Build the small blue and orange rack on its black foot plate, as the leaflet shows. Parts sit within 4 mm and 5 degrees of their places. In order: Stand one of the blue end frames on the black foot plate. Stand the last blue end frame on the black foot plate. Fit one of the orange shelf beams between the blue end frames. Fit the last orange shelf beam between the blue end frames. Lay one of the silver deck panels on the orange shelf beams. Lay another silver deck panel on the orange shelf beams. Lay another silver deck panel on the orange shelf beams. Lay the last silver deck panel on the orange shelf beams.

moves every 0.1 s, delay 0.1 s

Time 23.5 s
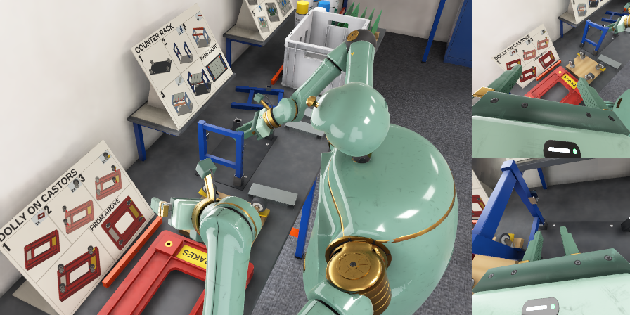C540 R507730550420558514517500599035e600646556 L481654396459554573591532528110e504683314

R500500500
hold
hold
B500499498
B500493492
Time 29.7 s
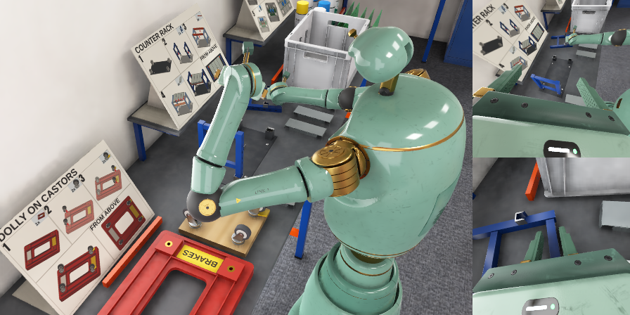C540 R556764669511557581599501487031e613717592 L509654509499554584593532480110e489683425

hold
hold
R500500500500500501468
hold
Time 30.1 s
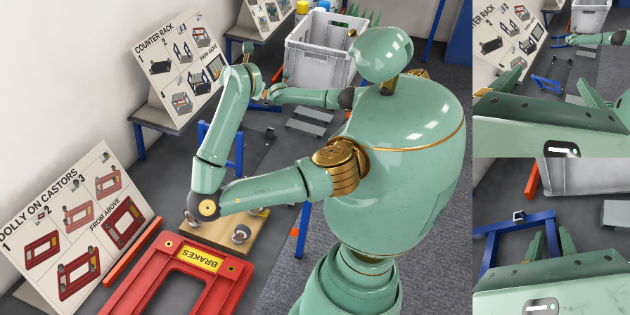C540 R556765669510558581599501487020e614718592 L509654509499554584593532480110e489683425

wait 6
R501501500
hold
hold
hold
R507494498
R513486495501499499500
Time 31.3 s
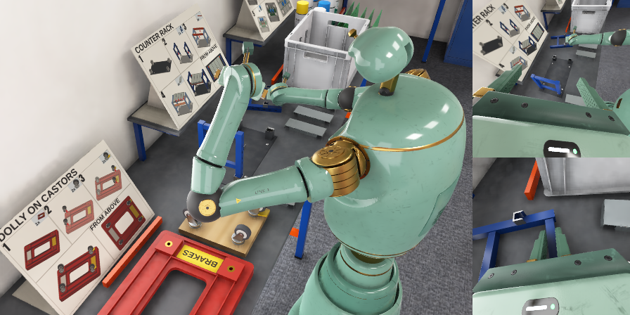C540 R556765669510558581599501487017e615718592 L509654509499554584593532480110e489683425

R518476492502499498500
R519469488502498497500
R520461484504496495500
R520455479506494492500
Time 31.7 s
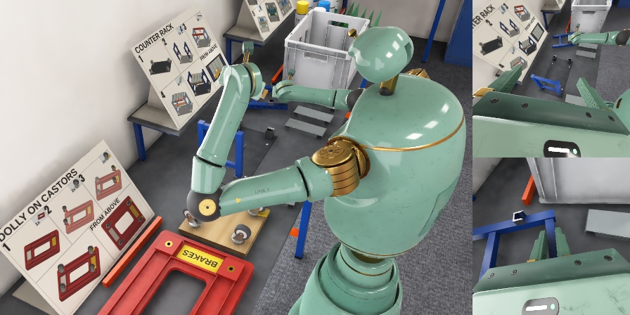C540 R564755665510556582599497490017e628721595 L509654509500554584593532480110e489683425

R518448473508492488500e527501504
R515443468509491485500e522500503
R512439464510490484500
R509439463511489483500
